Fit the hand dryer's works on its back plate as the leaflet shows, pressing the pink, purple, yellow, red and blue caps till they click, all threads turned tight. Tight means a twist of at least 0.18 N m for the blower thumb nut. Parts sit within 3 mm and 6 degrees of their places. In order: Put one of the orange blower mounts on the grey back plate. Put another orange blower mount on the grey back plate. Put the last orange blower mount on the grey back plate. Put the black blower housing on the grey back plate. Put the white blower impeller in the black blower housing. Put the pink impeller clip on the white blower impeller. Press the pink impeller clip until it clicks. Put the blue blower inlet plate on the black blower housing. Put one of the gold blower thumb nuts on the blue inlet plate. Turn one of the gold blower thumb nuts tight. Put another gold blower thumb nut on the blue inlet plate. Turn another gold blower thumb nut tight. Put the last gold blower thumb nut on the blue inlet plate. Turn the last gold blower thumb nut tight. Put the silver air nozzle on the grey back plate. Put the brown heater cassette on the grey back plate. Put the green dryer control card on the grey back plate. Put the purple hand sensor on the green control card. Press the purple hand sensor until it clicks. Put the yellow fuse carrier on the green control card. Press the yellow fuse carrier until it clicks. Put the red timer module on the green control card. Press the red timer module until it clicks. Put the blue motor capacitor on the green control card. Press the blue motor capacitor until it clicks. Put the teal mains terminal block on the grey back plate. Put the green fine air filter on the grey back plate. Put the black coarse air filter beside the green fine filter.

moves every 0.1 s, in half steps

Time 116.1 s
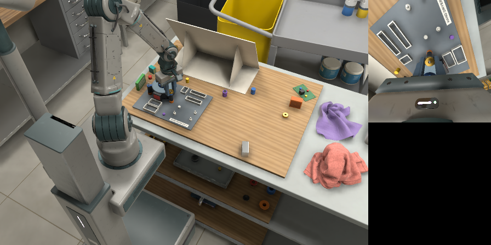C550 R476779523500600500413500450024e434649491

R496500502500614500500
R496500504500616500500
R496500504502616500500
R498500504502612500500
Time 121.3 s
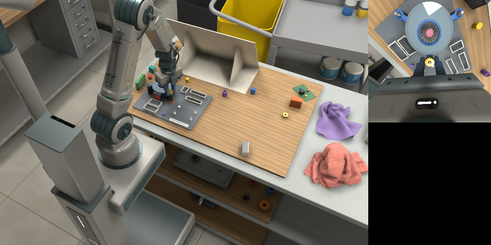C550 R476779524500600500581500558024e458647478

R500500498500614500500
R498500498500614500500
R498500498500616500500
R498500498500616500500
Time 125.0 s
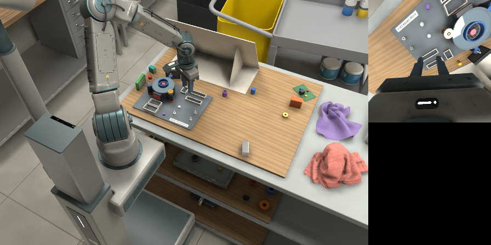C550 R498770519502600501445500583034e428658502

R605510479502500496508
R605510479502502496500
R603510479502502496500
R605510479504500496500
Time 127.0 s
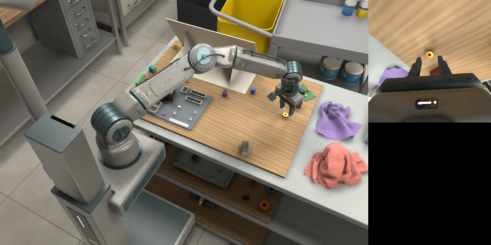C550 R600787499511599508446500584042e508706492

R500502502
hold
hold
R500500500
R500502500
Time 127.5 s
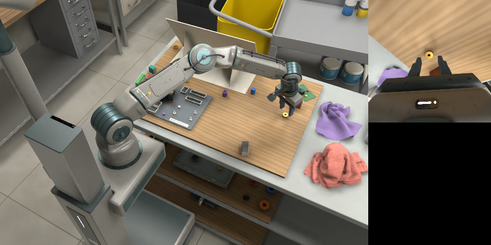C550 R600788500512599508446500584042e508706492

R500516500502502500500
R502530498
R502534498
R500530498
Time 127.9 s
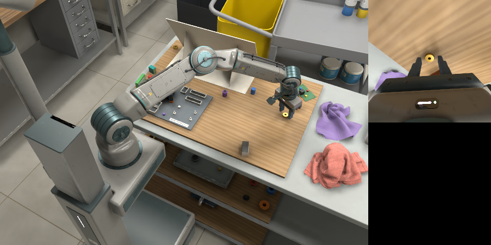C550 R600793499512599509446499584042e509709491

R500516500
hold
R500500500
R500500500500500500473
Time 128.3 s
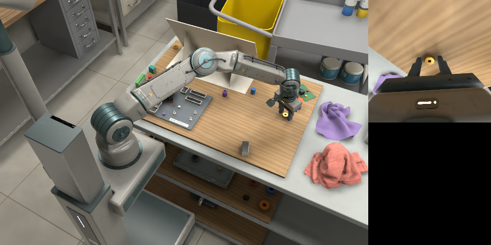C550 R600795499512599509446499584042e509710491

R500500500
hold
hold
hold
hold
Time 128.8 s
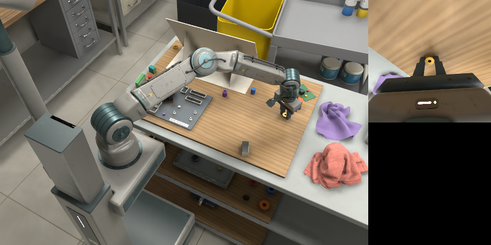C550 R600795499512599509446499584025e509710491

R496476502
R486452506500498500500
R456444517500494500500e459444531
R427454530500492500500e437434550
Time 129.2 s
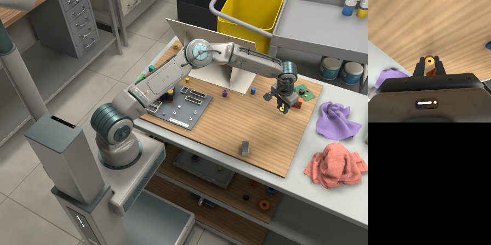C550 R594786502512599509444499583025e505703494

R411468539498492500500
R405482541498490500500
R403488541500490500500
R401488541500490502500
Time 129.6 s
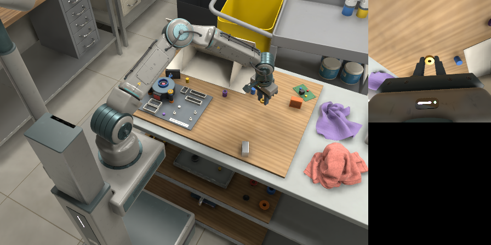C550 R573782511512599510438499578025e488688504

R401488541500490502500
R403488543498490500500
R403488543498490500500
R401488541500488502500
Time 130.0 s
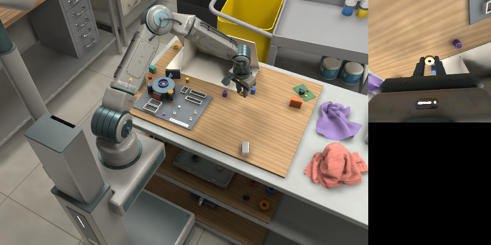C550 R551779520511599510432500573025e471677509

R403488541500488502500e424464510
R403488541500490502500
R403488543500490500500
R403488541500490500500
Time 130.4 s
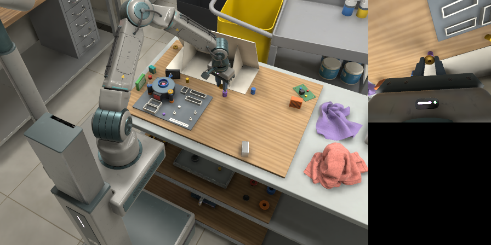C550 R533777528510599512427500568025e455669510

R403488541500490500500
R403488543500490502500
R403488543500490502500
R403488541500490500500
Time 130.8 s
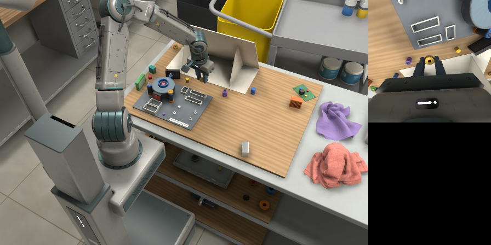C550 R509774538509599512421499562025e439663507

R403488541498490500500
R405486541498490500500
R405488543500490502500
R405488541500488502500
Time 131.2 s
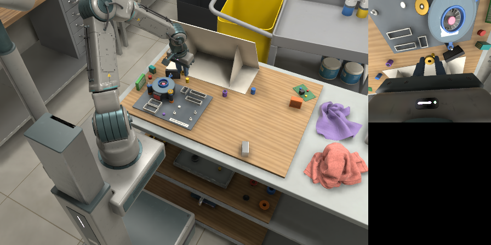C550 R487771547508599513417500555025e425660504

R415490537500490500500e442496486
R429496530500492500500e452502491
R458512517
R486524506
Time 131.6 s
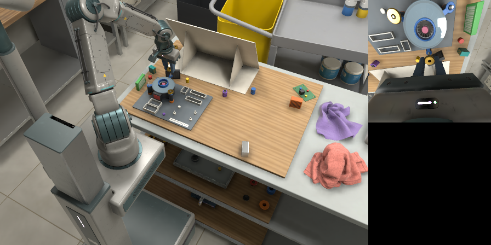C550 R475772552507599513414500551025e415660502

R500518502
R502506500
hold
hold
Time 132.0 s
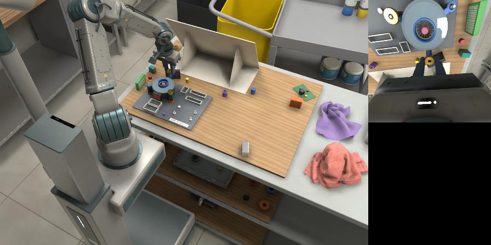C550 R475774552507599513414500551025e415661503

R500504500
R502510500
R502514500
R502514500
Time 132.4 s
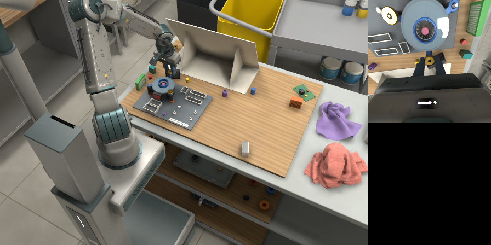C550 R475776552507599513414500551025e416662504

R500514500
R500512500
hold
R500504500
hold
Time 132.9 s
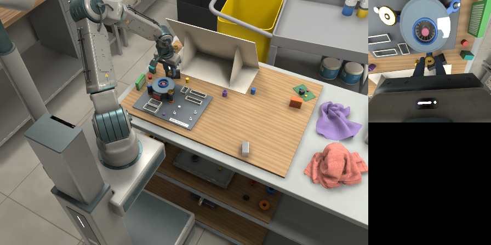C550 R475778552507599513414500551025e417662505

hold
R498504500500500500511
hold
hold
R502500500
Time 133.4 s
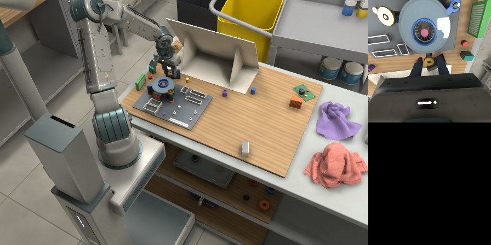C550 R475778552507599513414500551036e417663505

R502496500498500502500
R500492500496500504500
R500490498490500504500
R498494496484500506500
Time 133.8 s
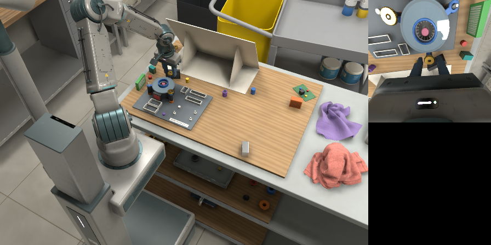C550 R475777552505599511414499551036e416663506

R498498498484500508500
R500498498488502508500
R500498498492484504500
R500500500496452500500
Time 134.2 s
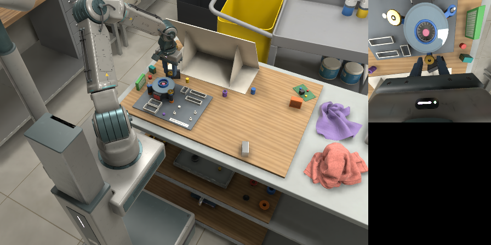C550 R475776552500600500412500547036e417666509

R500502500500422500500
R500502500500400502500
R500500500500390500500
R500500500500388500500
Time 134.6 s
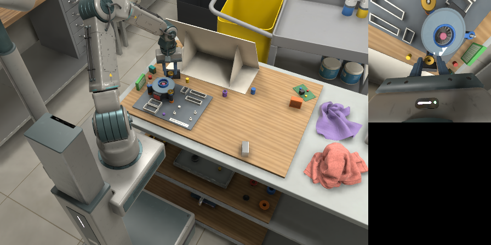C550 R475777552500600500402500479036e424662506

R500500500500386500500
R500500500500386500500
R500502500500388500500
R500502500500388502500
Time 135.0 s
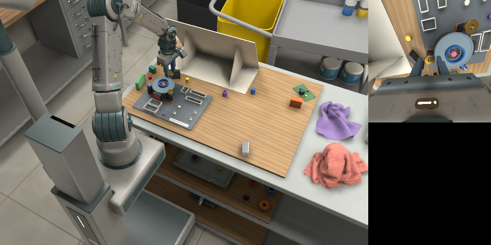C550 R475777552501600500443500418036e433658502

R500500500500386502500
R500500500500386500500
R500500498500388500500
R500500500500388500500
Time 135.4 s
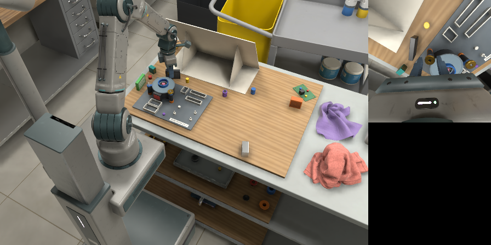C550 R475777552500600500526500403036e441656499

R500500500500388500500
R500502500500388500500e528498489
R500502500500386500500
R500502500500386500500
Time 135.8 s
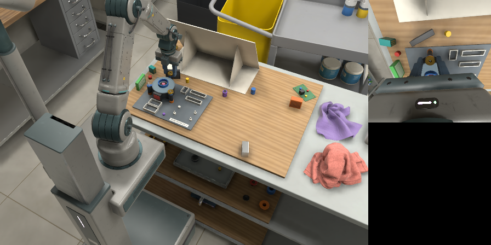C550 R475777552500600500594500466036e448655496

R502500498500388500500
R500500498500388500500
R500500500500388500500
R500502500500386500500
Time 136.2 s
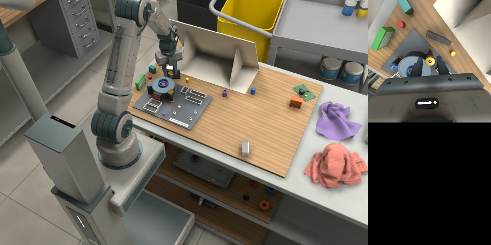C550 R475777552500600501587500549036e456655493

R500502500500386500500
R500502500500388500500
R500500500500388500500
R500500500500388500500
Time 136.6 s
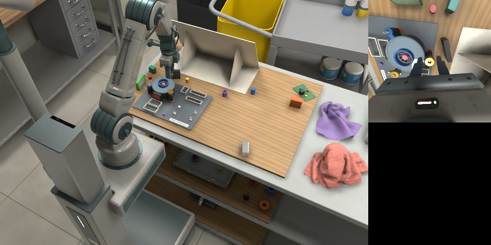C550 R475777552500600500520500598036e464656490

R500500500500388500500
R500500500500386500500
R500500500500386500500
R500500500500388500500
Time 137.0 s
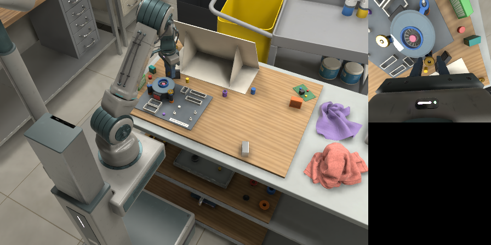C550 R475777552500600500447500585036e473659487

R500500500500396500500e530510489
R502500500500408500500
R500500500500436500500
R500500500500472500500
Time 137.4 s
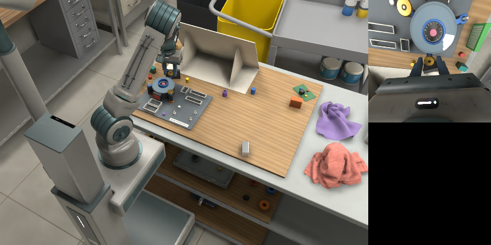C550 R475777552501600500404501528036e479661485

hold
hold
hold
hold
R500500500500500500474
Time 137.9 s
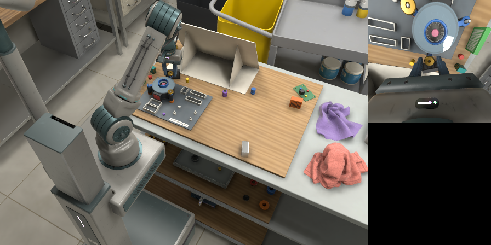C550 R475777552501600500402501521036e479661485

hold
hold
hold
R498500500500504502500
R498500500502532502500
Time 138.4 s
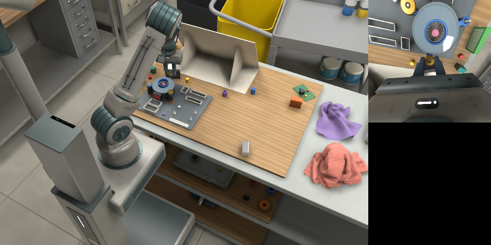C550 R475777552501600500403500522024e479661485

R498500500502566500500
R498500500500590500500
R498500500500604502500
R498500500500608500500
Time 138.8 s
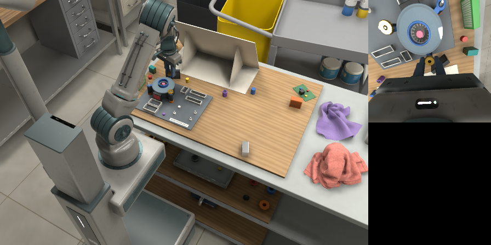C550 R475777552500600501434500575024e473658487

R498502500500608500500
R498502500500610500500
R498502500500610500500
R498502500500610500500
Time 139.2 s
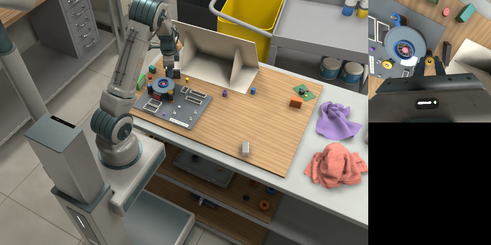C550 R475777552501600500501500600024e465656490

R498502500500610502500
R498502500500608500500
R498502500500608500500
R498502500500610500500
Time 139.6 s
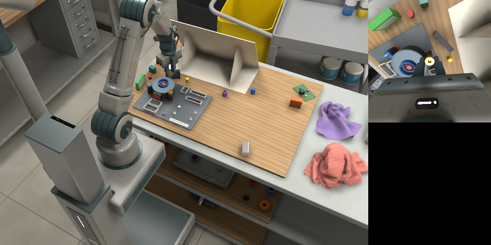C550 R475778552500600500580500559024e458655493

R498502500500610500500
R498502502502608500500
R498502502500608500500
R498500502500610500500
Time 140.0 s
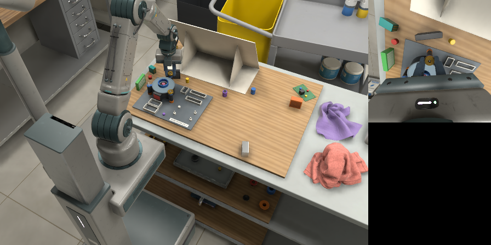C550 R475778552500600500600500491024e451655496

R498500502500610500500e460502517
R500500502500608500500
R500500502500608500500
R500500500500610500500
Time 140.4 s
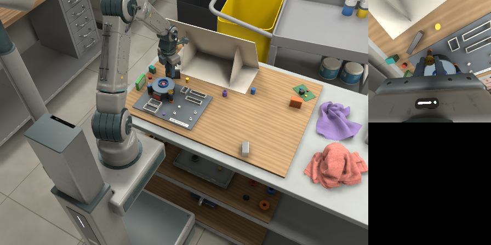C550 R475778552500600500552500415024e443656499

R500500500500610500500
R500500500500608500500
R500500500500608500500
R500500500500610500500
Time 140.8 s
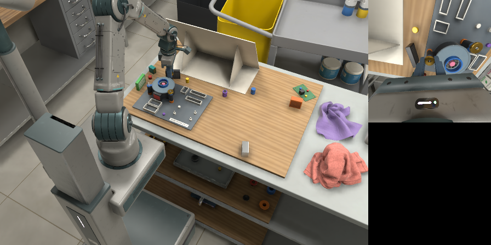C550 R475778552500600500472500404024e435658502

R500500500500610500500
R500500500500608500500
R500500500500608500500e456520517
R500500500500608500500
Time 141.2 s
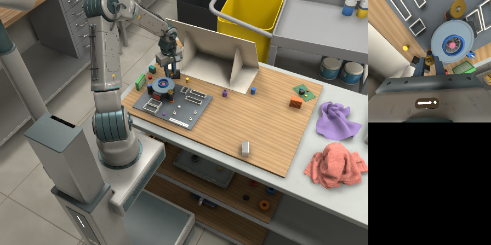C550 R475778552500600500410500455024e427661506

R498500500500610500500
R498500500500610500500
R498500500500606500500
R498500500500594500500
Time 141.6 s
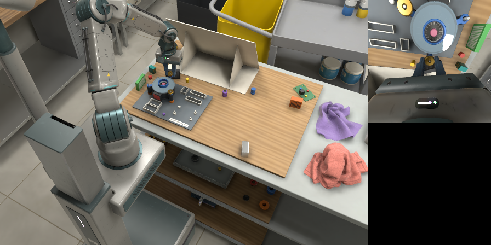C550 R475778552500600500407500536024e419666509

R498500500500578500500
R498500500500546500500
hold
hold
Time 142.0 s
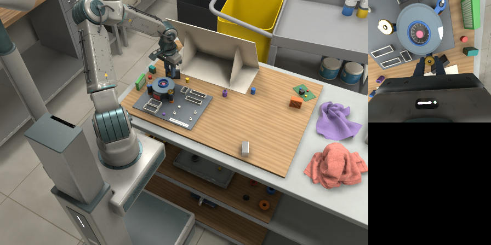C550 R475778552500600500426500567024e415669511

R498500500500498500512
hold
hold
hold
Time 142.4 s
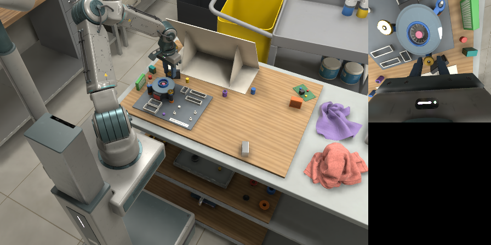C550 R475778552500600500426500567036e415669511

R502500500500494500500
R502500500500468500500
R500500500500438500500
R500500498500414500500
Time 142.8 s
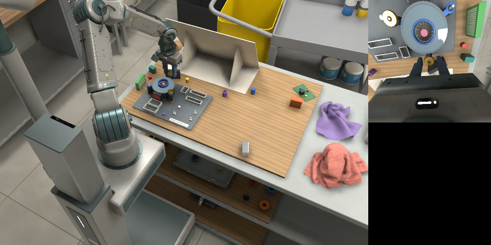C550 R475778552500600500412500547036e417667510

R500500498500398500500
R500500498500392500500
R500500500500390500500
R500500500500390500500
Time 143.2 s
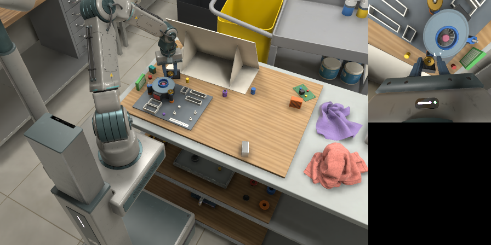C550 R475778552500600500405500470036e426662506

R502500500500392500500
R502498500500392500500
R500498500500390500500
R498500500500390500500e530490487
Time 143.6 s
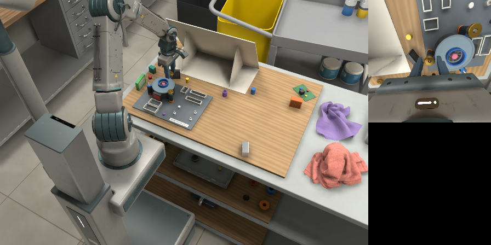C550 R475778552500600500458500409036e434658503

R500500500500392500500
R500500500500392500500
R500500500500390500500
R500500498500390500500
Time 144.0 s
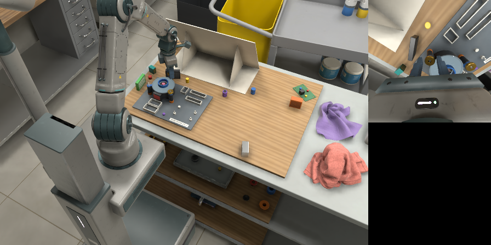C550 R475778552500600500539500408036e441657500

R500498500500392500500
R500498500500392500500
R500500500500390500500
R500500500500390500500
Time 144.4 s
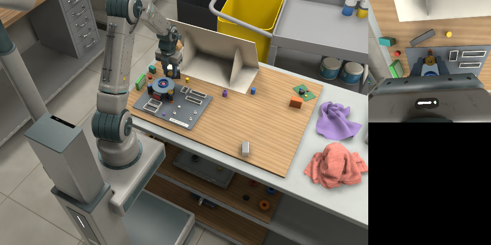C550 R475778552500600501594500467036e449655496

R500500500500392500500
R500500500500392500500
R500500500500390500500
R502500498500390500500
